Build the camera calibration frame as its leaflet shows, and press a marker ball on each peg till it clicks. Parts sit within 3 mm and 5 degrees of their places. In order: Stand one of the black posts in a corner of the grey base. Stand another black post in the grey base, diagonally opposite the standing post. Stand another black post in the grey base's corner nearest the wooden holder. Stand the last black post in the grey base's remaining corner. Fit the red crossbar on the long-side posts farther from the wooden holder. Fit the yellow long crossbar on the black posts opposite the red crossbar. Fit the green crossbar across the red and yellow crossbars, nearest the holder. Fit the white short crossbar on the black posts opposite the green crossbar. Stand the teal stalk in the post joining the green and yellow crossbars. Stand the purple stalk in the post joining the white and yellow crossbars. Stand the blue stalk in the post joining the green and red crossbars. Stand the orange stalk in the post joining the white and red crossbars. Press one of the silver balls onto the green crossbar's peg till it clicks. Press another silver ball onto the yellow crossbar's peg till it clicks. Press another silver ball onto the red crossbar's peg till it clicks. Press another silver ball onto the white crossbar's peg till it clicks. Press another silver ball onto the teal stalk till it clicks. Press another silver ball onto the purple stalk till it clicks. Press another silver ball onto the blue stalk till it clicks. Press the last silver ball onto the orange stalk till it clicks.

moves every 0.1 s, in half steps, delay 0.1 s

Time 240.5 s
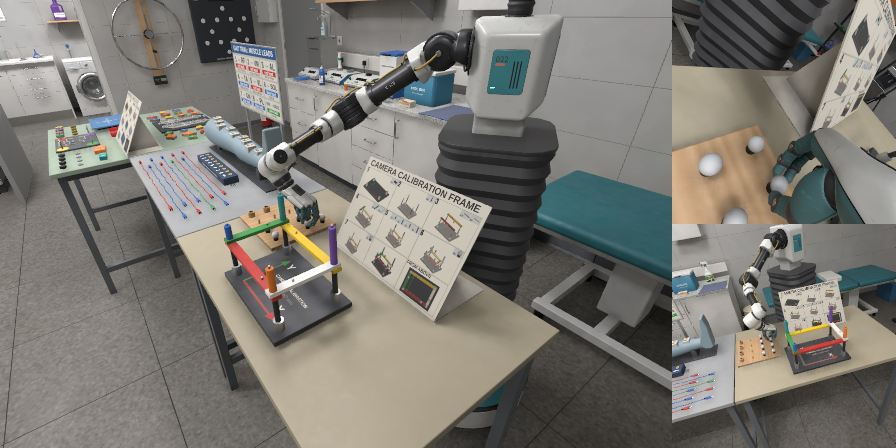C530 R471654517500600500591500458016t516531624i524562625m506562625r490540562l479539556e511574558

R502478500t500508498i499496499m500497499l500500498
R498464499500502500500t500507498r500501497l500500498
R491450498500506500500t500505498i499497499m500498499l500501498
R479434499500512500500t500504499i500497499
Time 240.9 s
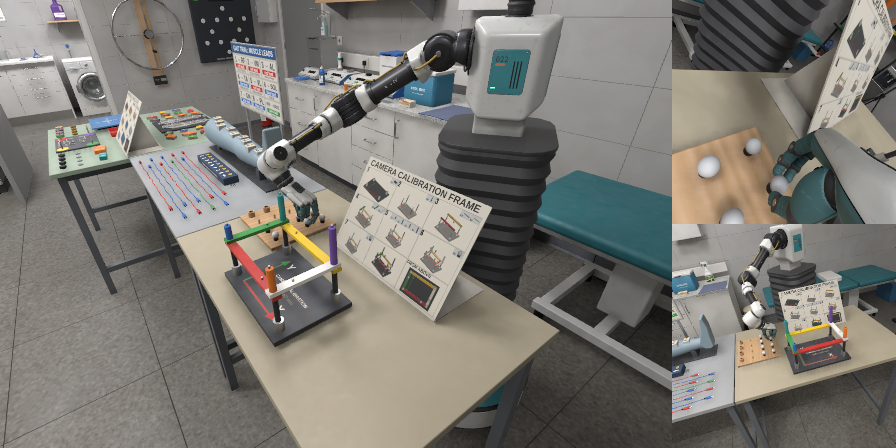C530 R470651517500600500591500457017t515531624i523562625m506562625r490540559l479540554e510571559

R465416498500518500500t500503499i500498499m500499499r499502500l500501500
R454402497500522500500m500499500r499501501
R450396496500522500500i500499500r500501502l500500502
R447394494500524500500t500503500r500500502
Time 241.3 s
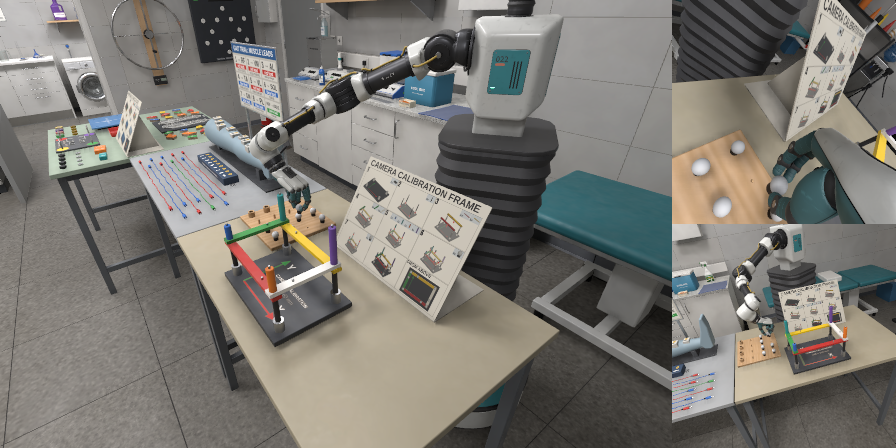C530 R464636516500600500585500448018t515530624i524562625m506562625r490542558l478541553e505560563

R448394496500524500500
R447394494500524500500r500499502l501499501
R444394491500524500500
R449406484500524500500t501502499l501500501
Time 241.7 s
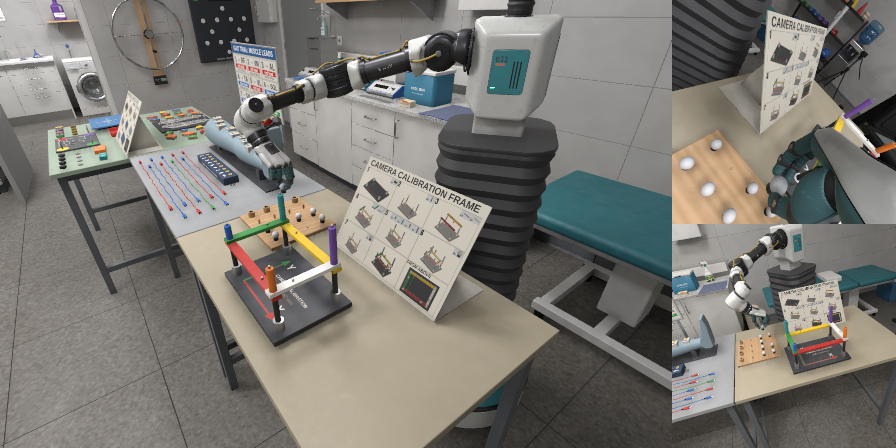C530 R452616515500600500576500435018t515530624i524562626m506563625r490542560l478540555e501549562

R454420478500520502500r500500501l500500501
R459434475500518502500
R466450469500514500500
R474470463500512500500
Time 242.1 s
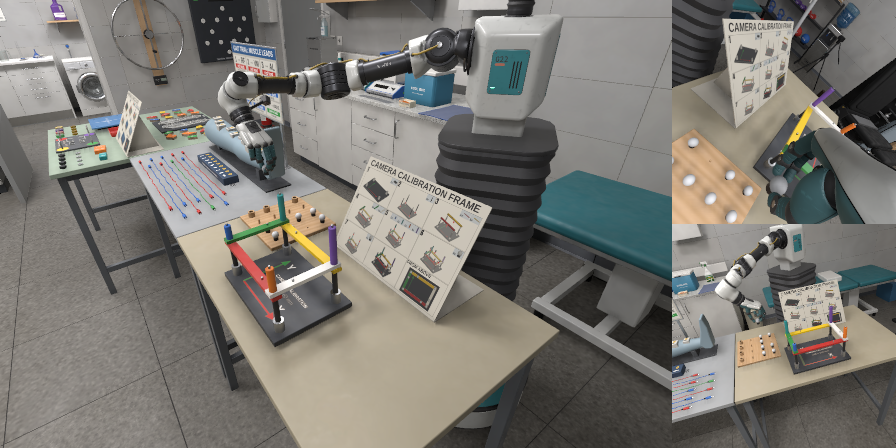C530 R442600512500600500566500425018t516529624i524562626m506562625r490541562l479540556e498549553

R482484459500510502500
R484490459500510502500
R485492456500512502500
R499504436502514501500
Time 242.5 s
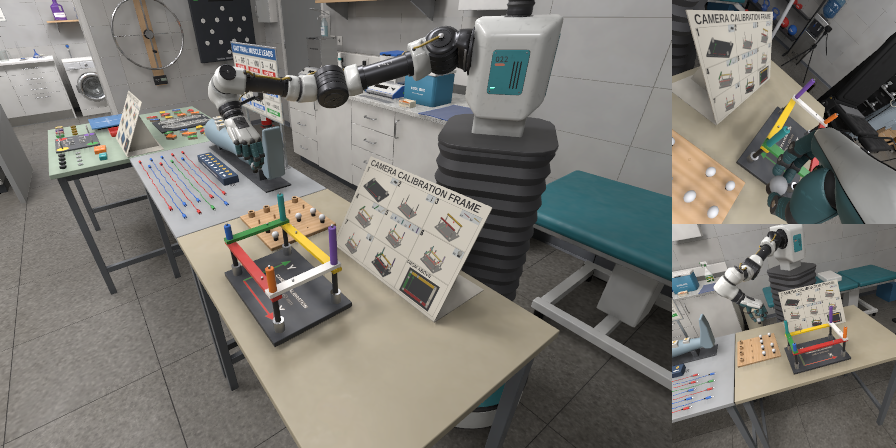C530 R436596505500600499560499420018t516529624i524562626m506562625r490541562l478540556e497549536

R514520414502518501500
R530534404500522502500
R544542409500524502500m500499500
R552546417498522500500
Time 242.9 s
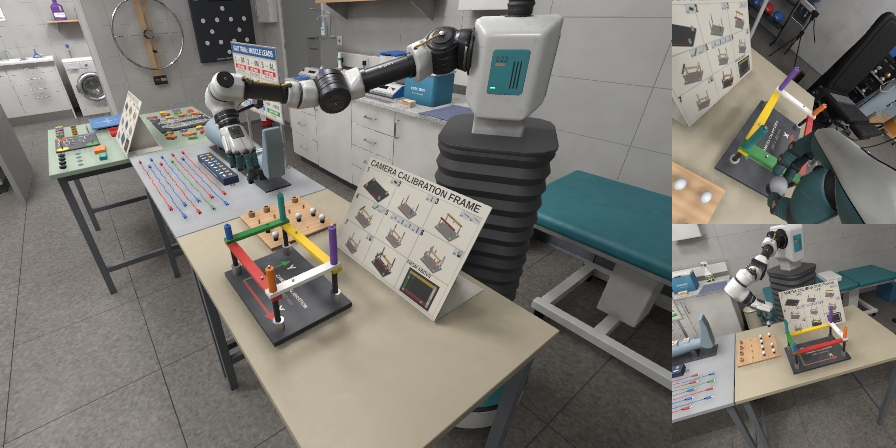C530 R436600489500600500550500413018t516529624i524562626m506562625r490541562l478540556e498553529

R553548423498522500500
R544546438498518500500
R533544459498512500500
R516538482498506500500
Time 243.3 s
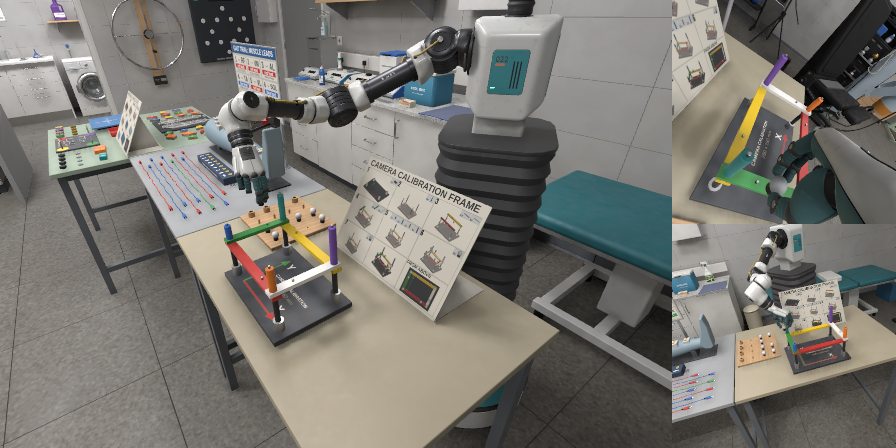C530 R445609474500600501537501407018t516529624i524562626m506562625r490541562l478540556e502565534

R509532494
R504520499
R502506501
hold
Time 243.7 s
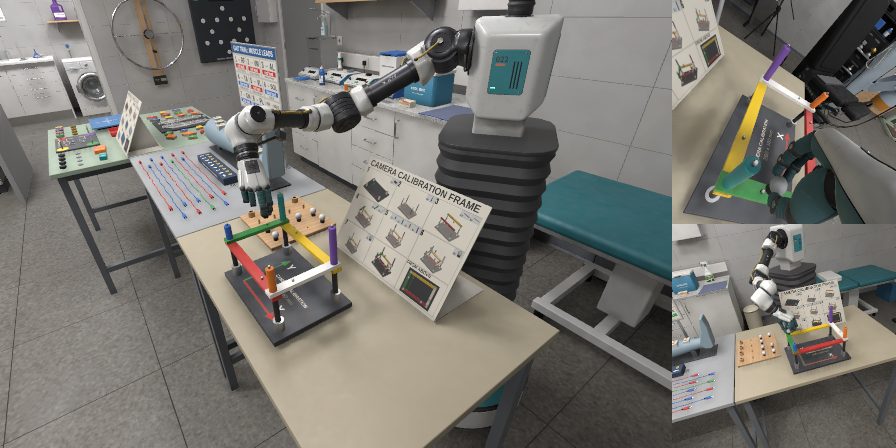C530 R447616472500600500535500406018t516529624i524562626m506562625r490541562l478540556e504568534

hold
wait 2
R505496503
hold
hold
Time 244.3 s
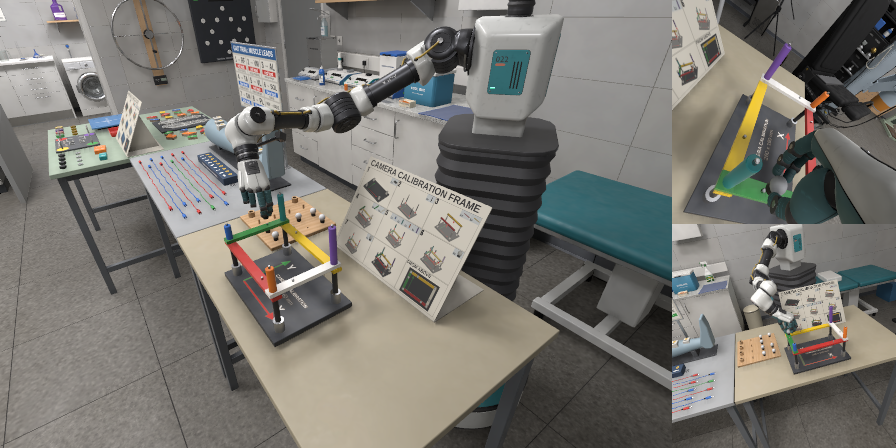C530 R447617472500600500535500406018t516529624i524562626m506562625r490541562l478540556e504568534

hold
R504496501t500504499i499497499m500498499r500500501
R504500501t500509498i499495498m500496498r500500499
R504504499t501514497i499493498m500494497r500501498l500501498
R504508499r500500497l501501498
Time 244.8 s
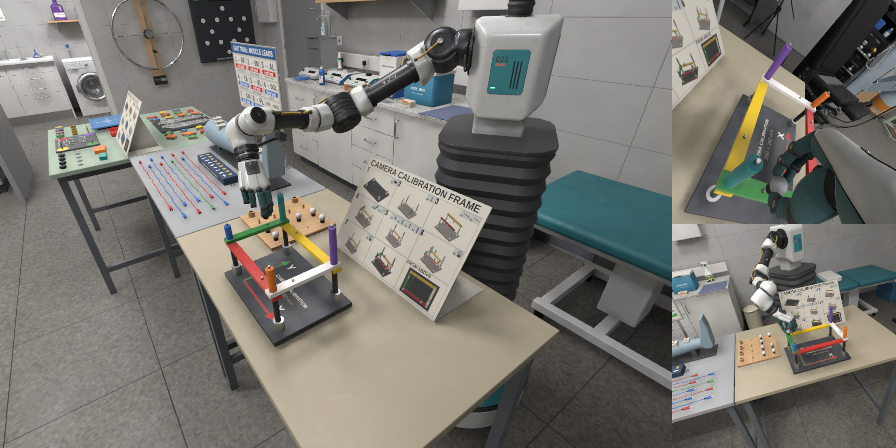C530 R447617472500600500535500406017t515530624i524561625m506562625r490541562l478540556e504568534

R504506499t501513496i499493498m500494497r500500497l501501498
R504506499t501513496r500501497l500501498
R504506501r500501497
R504508501l500500498
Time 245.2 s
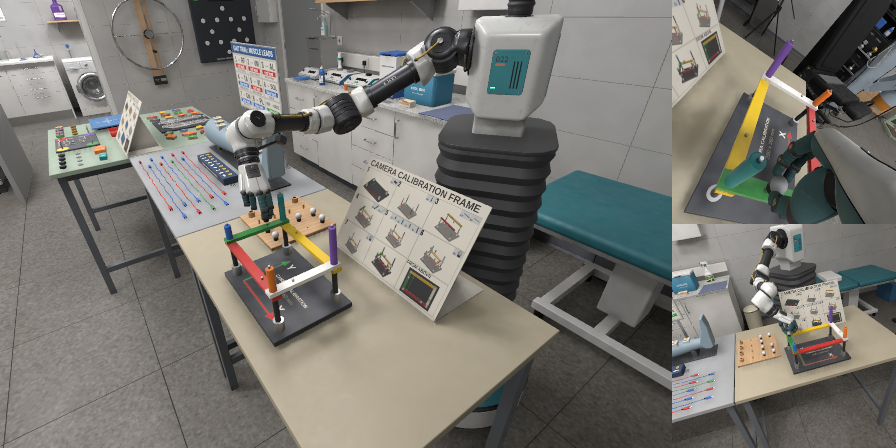C530 R447619471500600500535500406016t515531624i524561625m507562624r490542558l478541553e505569533

R504508501
R504506501r499501499l500500499
R504504501
hold
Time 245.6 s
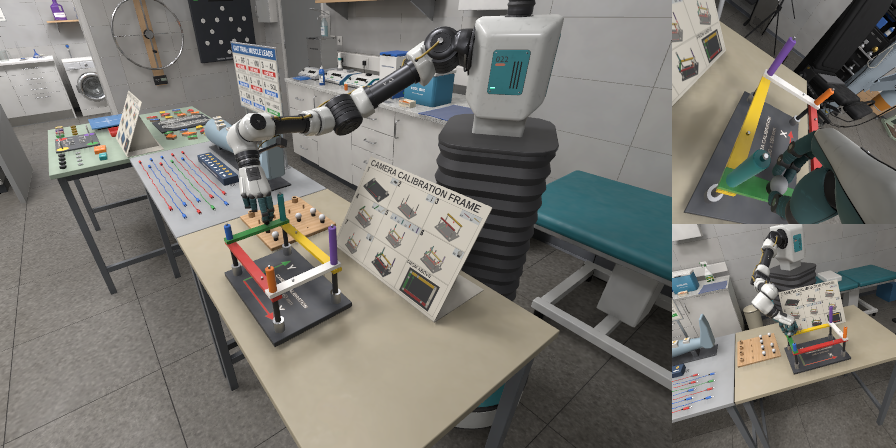C530 R447621471500600500535500406016t515531624i524561625m507562624r490543556l478541551e505570532

R504496501
hold
hold
hold
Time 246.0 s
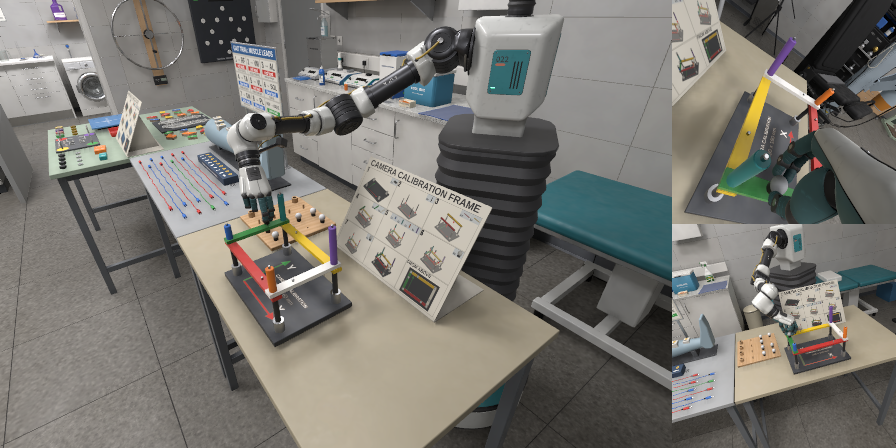C530 R447621472500600500535500406016t515531624i524561625m507562624r490543556l478541551e505570533

hold
hold
hold
R502500501
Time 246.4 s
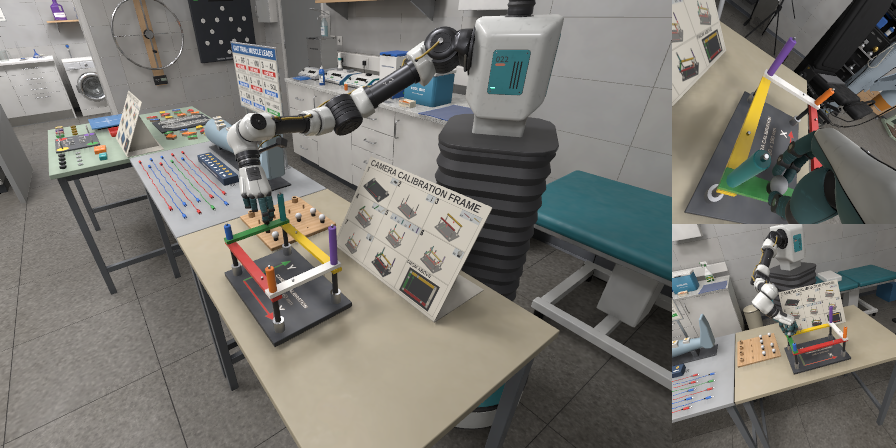C530 R447621472500600500535500406016t515531624i524561625m507562624r490543556l478541551e505570533

R502502501
R502506501
R504496501
hold
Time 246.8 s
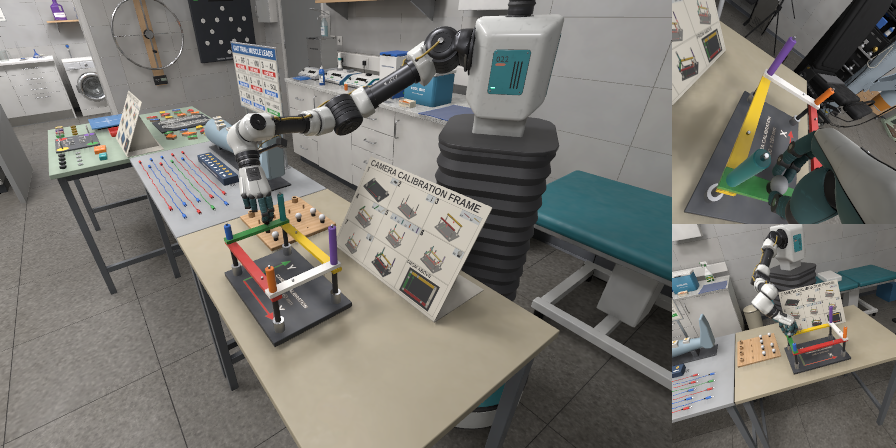C530 R447621472500600500535500406016t515531624i524561625m507562624r490543556l478541551e505570532

hold
hold
hold
hold
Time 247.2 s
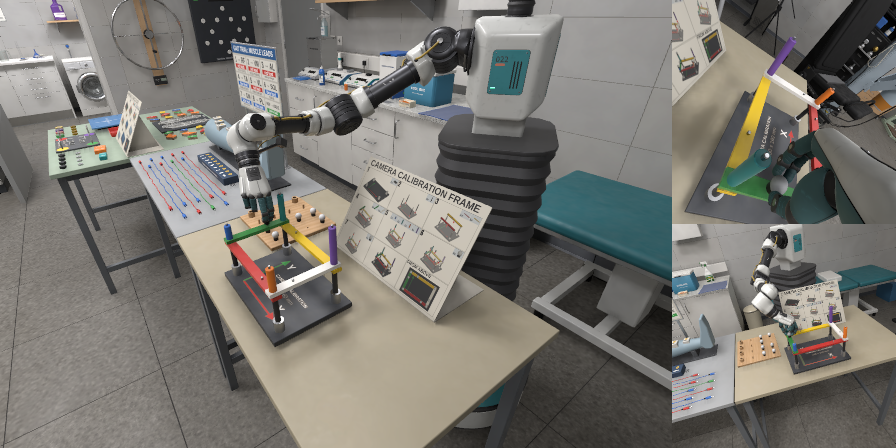C530 R447621472500600500535500406016t515531624i524561625m507562624r490543556l478541551e505570533

R502484500
R502474500t502513496m499494498
R502480501
R505496503
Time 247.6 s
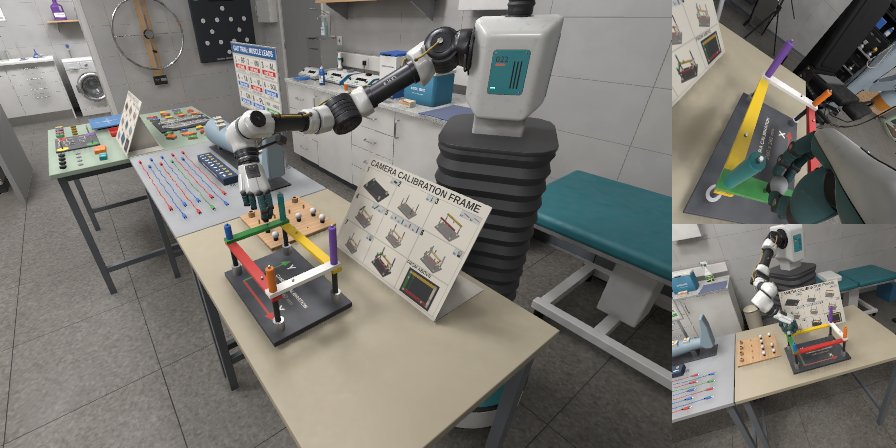C530 R447618471500600500535500406016t516531624i524561625m506562624r490543556l478541551e505569533

R504502501
hold
hold
hold
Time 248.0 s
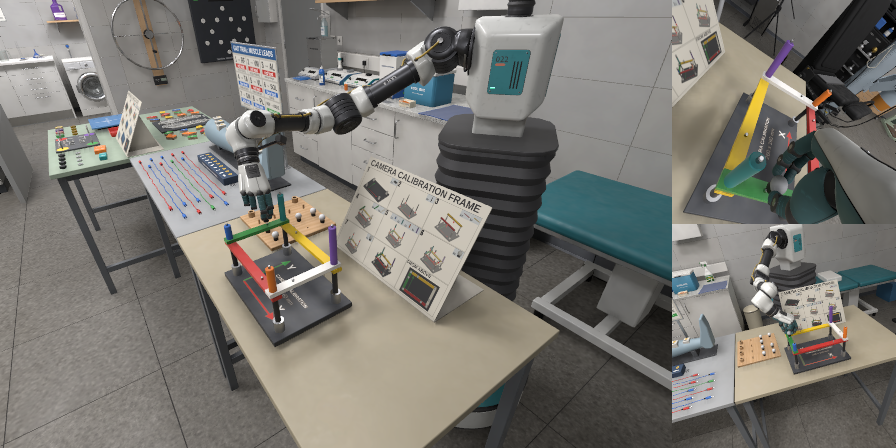C530 R447619471500600500535500406016t516531624i524561625m506562625r490543556l478541551e505569533

hold
R505500503
R505504503
R505508503
R504508501
R504508501
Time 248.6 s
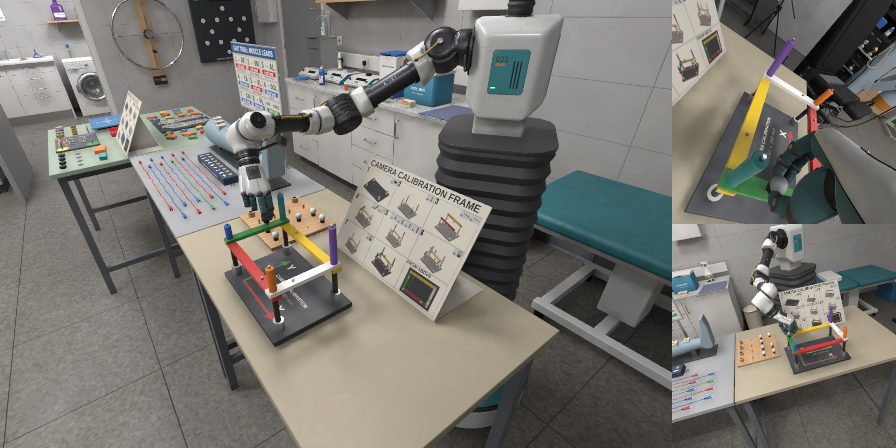C530 R447620472500600500535500406016t516531624i524561625m506562625r490543556l478541551e505569533

R504506501
hold
hold
hold
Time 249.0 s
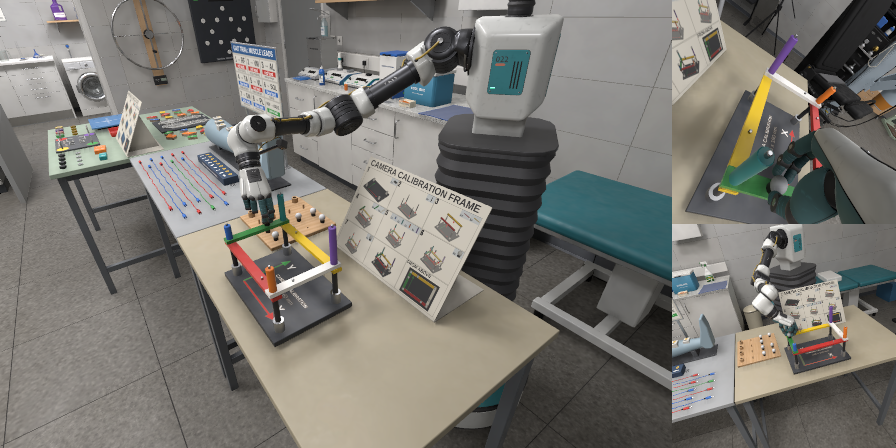C530 R447622472500600500535500406016t516531624i524561625m506562625r490543556l478541551e505570533

R502500501t502521493i498488496m500491497
R502502501t503528489i497484494m500488495
R504504501
R504506501t503529488i497484494m500487495
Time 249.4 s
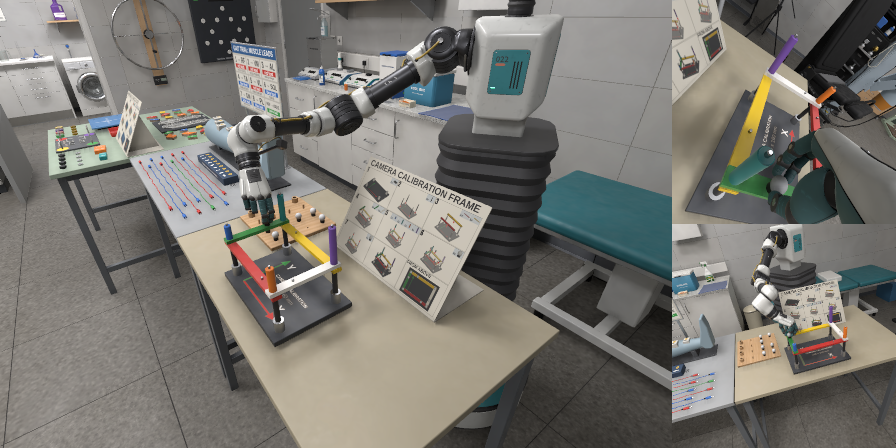C530 R447622472500600500535500406015t516531624i524561625m506561625r490543556l478541551e505570532

R504510501
R504512501
R504516501
R504518501
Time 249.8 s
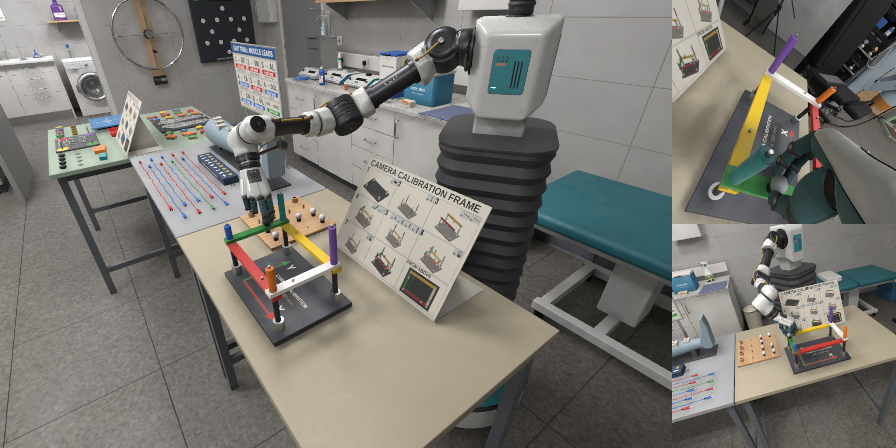C530 R447623472499600499535500406014t516532624i525560625m507561625r490543556l478541551e505570532

R504520501
R504520501
R504522501t503529488i496486495m499486494
hold
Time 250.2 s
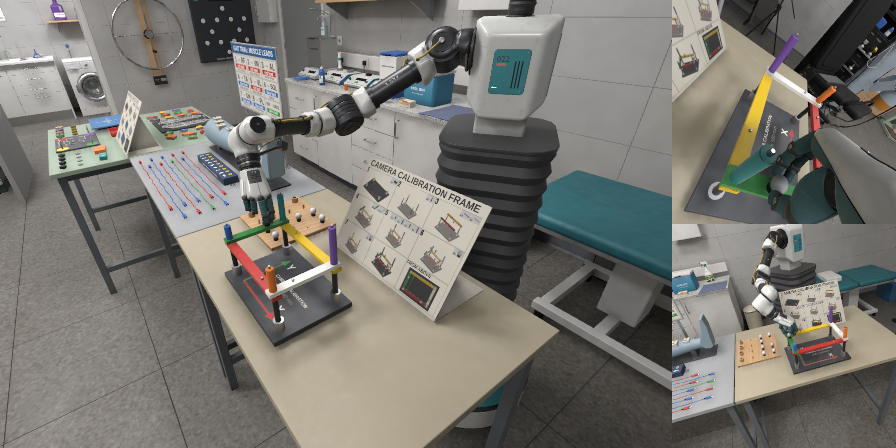C530 R447623472499600499535500406014t516532624i525560625m507561625r490543556l478541551e505570531

R504524501
hold
hold
R504516501t502523492i498489496m499490496
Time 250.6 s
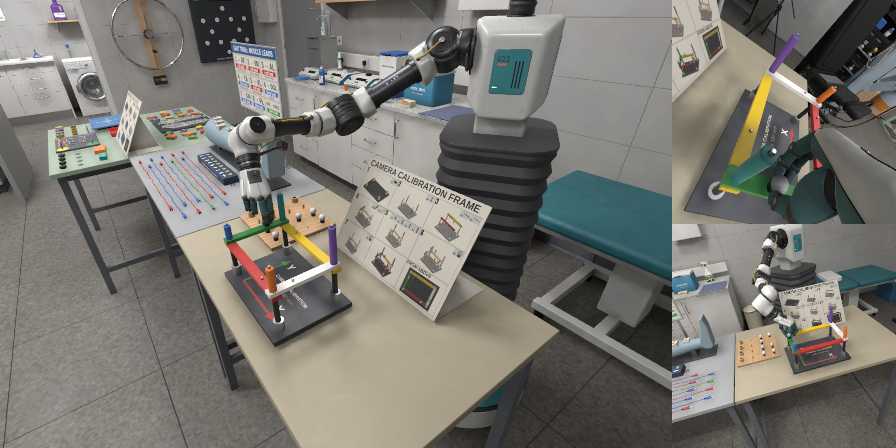C530 R447623472499600499535499406014t516532624i523561625m506561624r490543556l478541551e505570531

R506508501t500508498i500496499m500496499
R504502499t500499500i500501500m500501500
R504498499t500497500i500503500m501503500
R504496501t500496500i500505500m500505500
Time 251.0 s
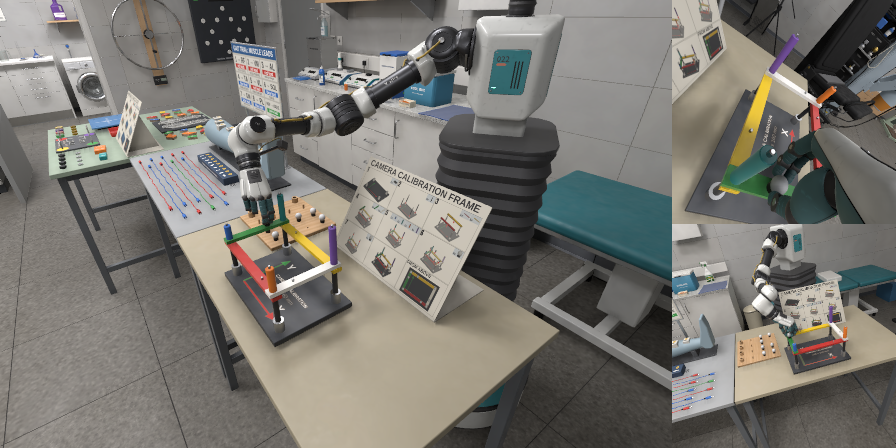C530 R447623472499600499535500406016t516530624i524561625m506561625r490543556l478541551e505570531

R506490501t499484500i500516500m500517500r500498503l500500501
R506478501t499483500i500518500m500518500r501497504l501498505
R504468501t499488500i500513500m500513500r500498506l500499504
R501456506t500496500i500504500m500504501
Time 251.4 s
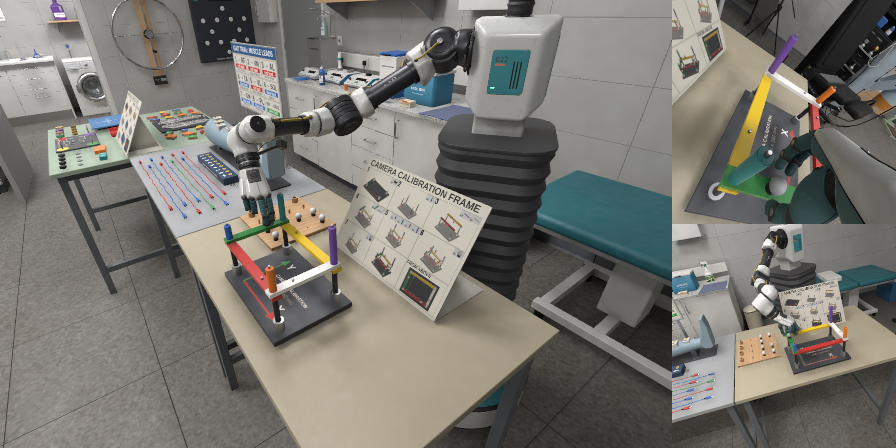C530 R447622472500600500535500406043t515518624i524576625m506576625r490541558l478541553e505570533

R497448511r500500503l501498503
R484446535500496500500r500500502l501499503
R470448563500492500500r500500502l501499503
R468454588500488498500r500500502
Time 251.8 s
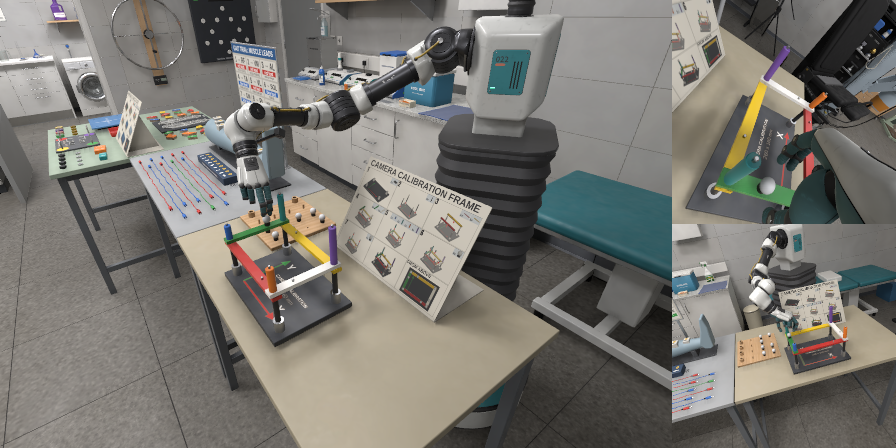C530 R445613474499600500536500407051t515514624i524580625m506580626r490540563l478539557e503566536

R479466600501488498500r500500502l500500501
R504488598502488500500
R525510593500490500500r500500501
R543540574500488500500
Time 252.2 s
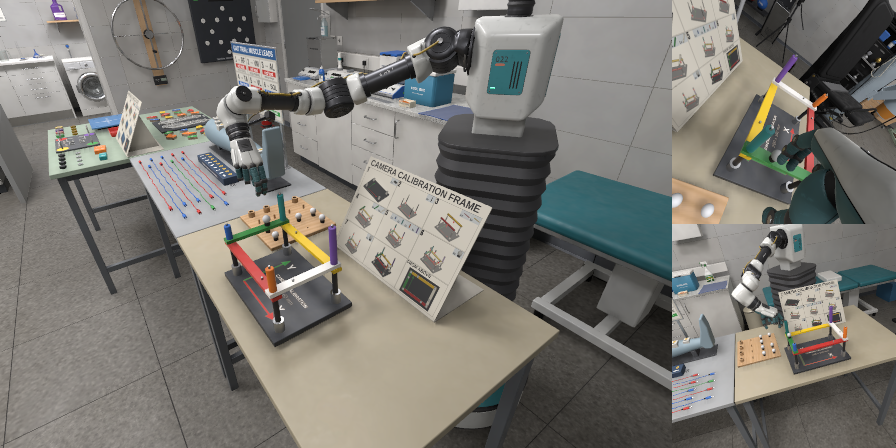C530 R440608492500600501543500410051t515514624i524580625m506580626r490540565l478539559e500558544

R551564555500488500500
R555586538501488498500
R553594530501488498500
R551594523500488498500
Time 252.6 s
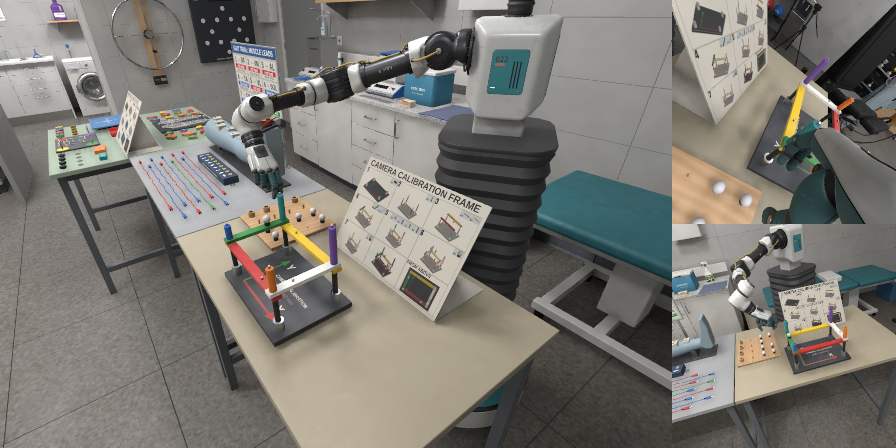C530 R449619504500600501550501413051t515514624i524580625m506580626r490540566l478539559e502553560

R546588520500490500500
R537574516500492500500
R525558510500494500500
R514542505
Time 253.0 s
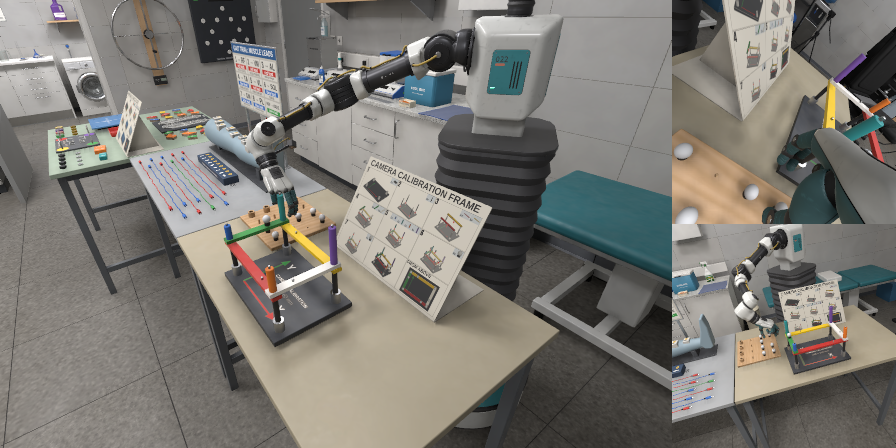C530 R457637508501600501556500417051t515514624i524580625m506580626r490540566l478539559e505561562

R506532501
R504518499
hold
hold
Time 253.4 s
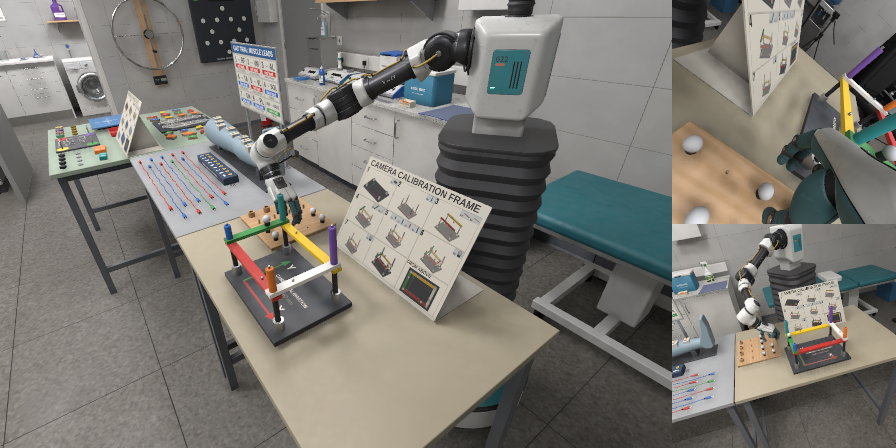C530 R458645509501600501557500418051t515514624i524580625m506580626r490540566l478539559e507567559

hold
R502510500500500502500t500508500i500492500m500491500
R502524500499500504500t500512500i500488500m500487500
R502534500t500512500i500488500m500487500
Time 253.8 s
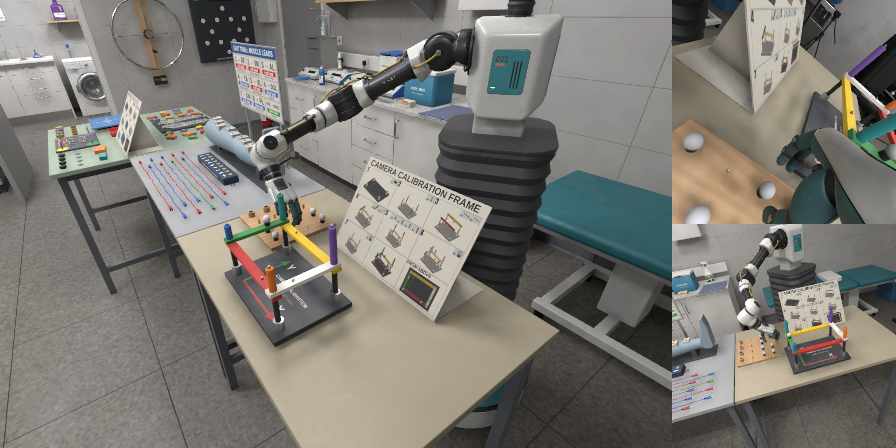C530 R458646509501600501557500418044t515517624i524576626m506576626r490540566l478539559e507567559

R501534498t500511500i500488500m500489499
R504526499t500509500i500494500
R506514499t500503500i500495500
R504502499t500501500i500499500m500499500
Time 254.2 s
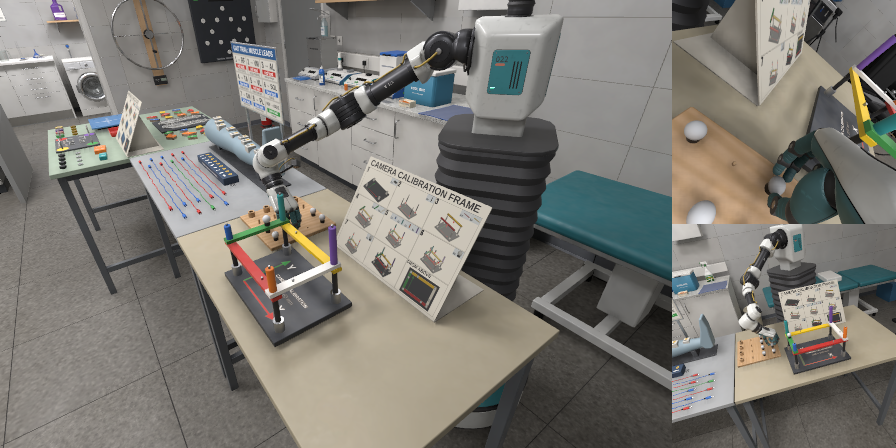C530 R458653509500600500557500418018t515530625i524563626m506563625r490540566l478539559e509573554

Rt501506498i499496499m500497499r500500499
Rt501514496i499493498m500494498r500500497l501501498
Rt501516495i499492497m500493497
Rt501511497i499494498m500495498r500500497l501501497
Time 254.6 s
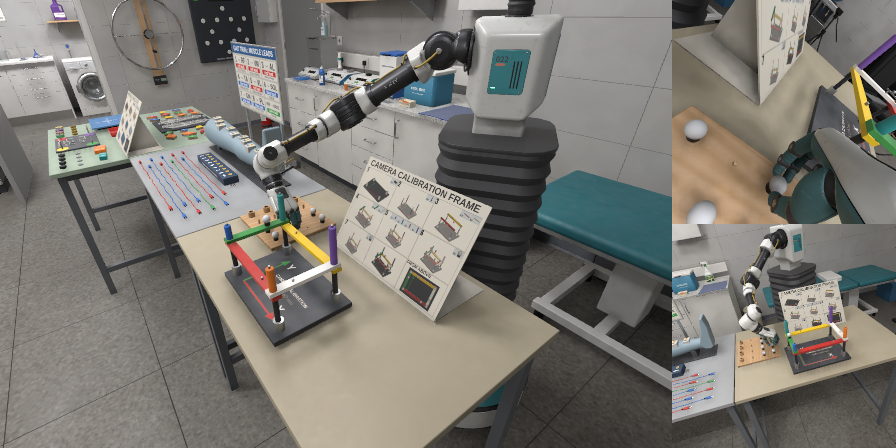C530 R458653508499600500557501418016t515531624i524562625m506562625r490540564l479539558e509573554

Rt501509498r500500497
Rt501508498l501500498
R502490501t500506498i499496499m499497499r500500497l500500498
R502480501t500505499l500500498
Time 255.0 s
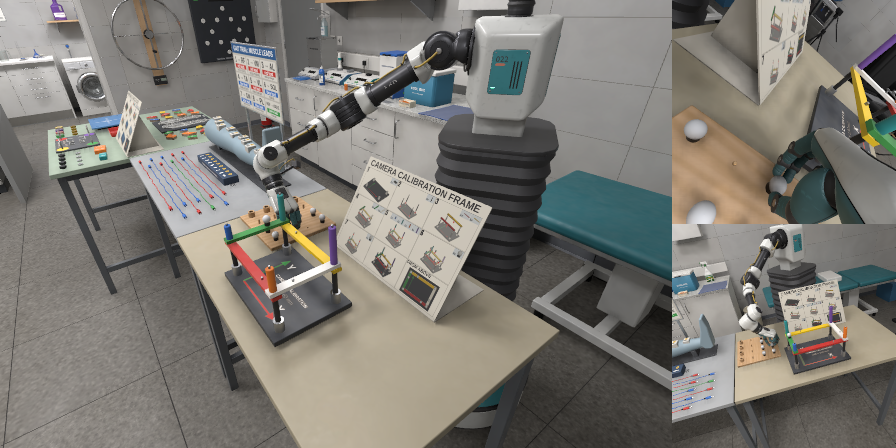C530 R458653508499600500557501418016t515530624i524562625m507561625r490540561l479540555e509573554

R507468496t500504499i500497500m500498500r500501498
R520460489l500501499
R540452478t501504499r500501500
R562448466i499498499r500501501l500500501
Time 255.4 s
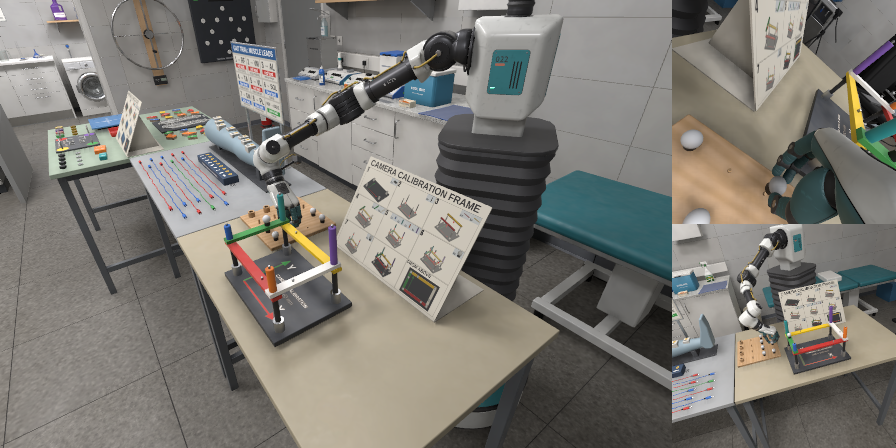C530 R460648507499600501557501418017t515530624i524561626m506562625r490541559l478541553e509570558

R576444457
R584442448t500503499m500499499r500500501
R580438439r500500501
R569436429500500498500l501500501
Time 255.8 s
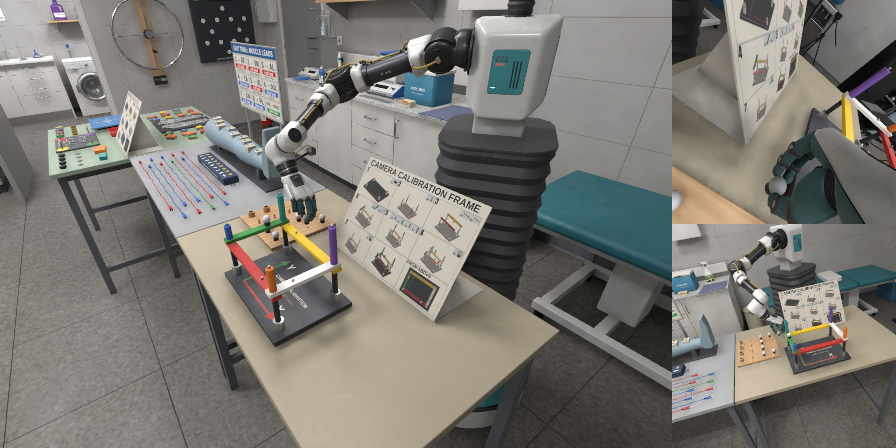C530 R474638499499600501557501418018t515529624i524562625m506561625r490541560l478540555e505554569

R542434422r500500501
R510432415
R483436414r500500501
R463442416
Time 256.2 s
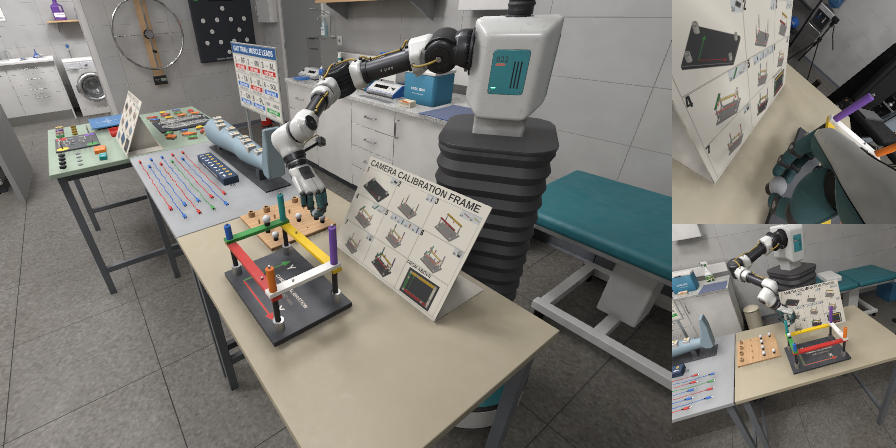C530 R480625484500600501557501418018t515529624i524562625m506562625r490541561l479540555e503550567

R456448420
R452454423l500500501
R459464432500498500500
R472488451
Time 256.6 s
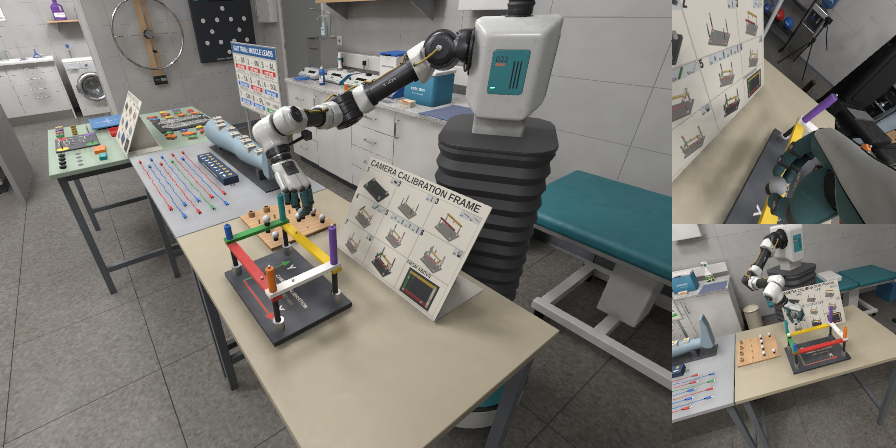C530 R471616468500600500557500418018t515529624i524562625m506562625r490541562l479540556e507571549

R486508475
R494520491
R500518500
hold
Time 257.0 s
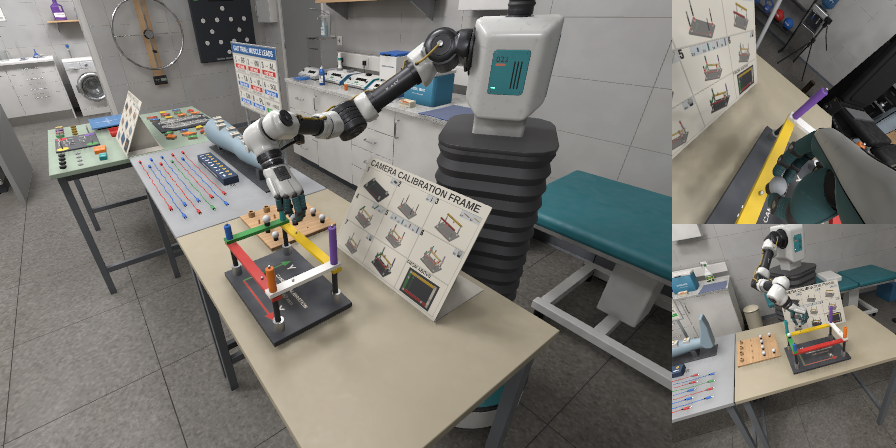C530 R468618463501600500558500418018t515529624i524562625m506562625r490541562l479540556e508575535

R502502501
hold
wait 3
R504498501t501506499i500497499m500497499
R504502501t501510498i500495499m500496499r500500498l500500498
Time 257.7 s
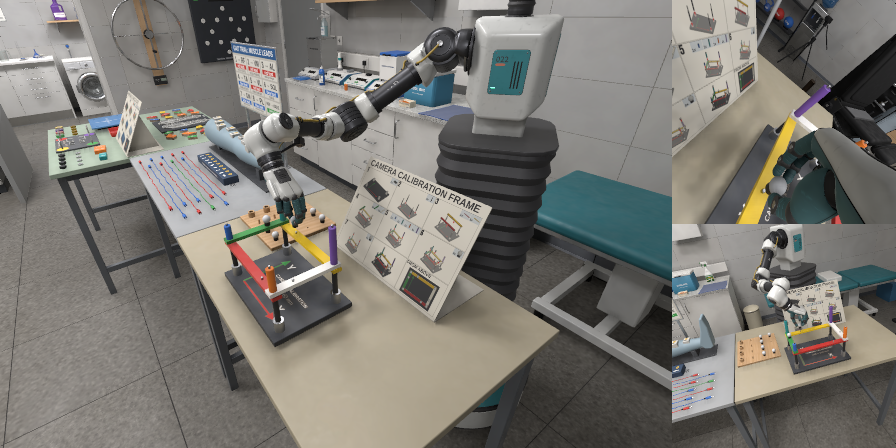C530 R468619463500600500558500418018t515529624i524562625m506562625r490541562l479540556e509576535

R504506501r499500497
R504508501i499495499m499496499
R502508500m499495498r500501497l500501498
R502508500t501509498l500501498
